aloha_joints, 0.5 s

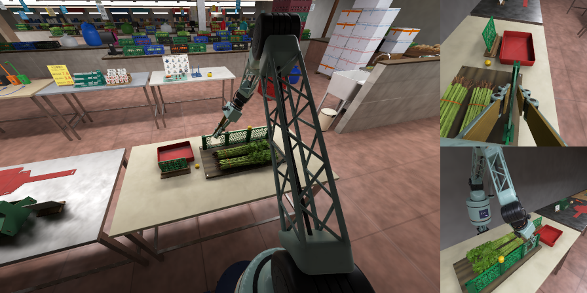R joints 12 54 85 -139 -57 -130, 900 0 129, -1 57 -82, 100 0 -1, 20. Torso joints 221. Camera 61 189 797, 71 -19 -68, -25 -97 0
[0.216, 0.943, 1.486, -2.427, -1.001, -2.271, 0.11, 0.221]

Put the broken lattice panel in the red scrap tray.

[0.213, 0.941, 1.497, -2.425, -0.978, -2.278, 0.00, 0.221]
